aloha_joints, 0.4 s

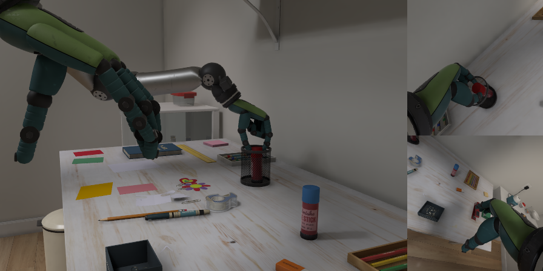R joints 27 39 -14 113 48 -86 4, 533 -254 229, 1 0 -100, 91 42 1, 96, tips 15 -12 123, 21 106 124, 4 106 125, -13 107 122, -28 104 102. L joints 33 37 -24 76 30 -59 32, 668 385 101, 8 -9 -99, -95 -29 -5, 13, tips 15 -28 124, 15 -67 125, 7 -45 63, -10 -43 56, -22 -41 51. Camera 716 -584 306, -19 97 -18, 98 19 0
[0.581, 0.648, -0.426, 1.322, 0.516, -1.026, 0.561, 0.14, 0.015, -0.028, 0.124, 0.015, -0.067, 0.125, 0.007, -0.045, 0.063, -0.010, -0.043, 0.056, -0.022, -0.041, 0.051, 0.463, 0.678, -0.243, 1.976, 0.840, -1.497, 0.075, 1.00, 0.015, -0.012, 0.123, 0.021, 0.106, 0.124, 0.004, 0.106, 0.125, -0.013, 0.107, 0.122, -0.028, 0.104, 0.102]

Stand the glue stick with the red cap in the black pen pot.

[0.582, 0.648, -0.426, 1.321, 0.516, -1.027, 0.561, 0.19, 0.015, -0.024, 0.124, 0.015, -0.070, 0.125, 0.007, -0.044, 0.063, -0.010, -0.042, 0.056, -0.021, -0.041, 0.051, 0.464, 0.678, -0.243, 1.976, 0.840, -1.497, 0.075, 1.00, 0.015, -0.012, 0.123, 0.021, 0.106, 0.124, 0.004, 0.106, 0.125, -0.013, 0.107, 0.122, -0.028, 0.104, 0.102]
